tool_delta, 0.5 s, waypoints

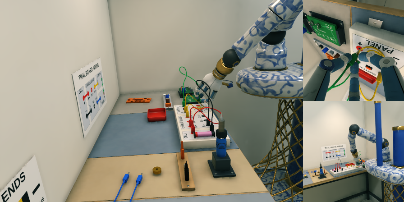R 212 351 1085, -43 77 47, -47 25 -85, 14, tips 0 -12 150, 17 10 146, -10 9 149. Base. Camera 1234, -3 31 95, 100 8 0

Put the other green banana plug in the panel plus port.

R501502509500500500486t500507497i500500500m506491496 B500500500
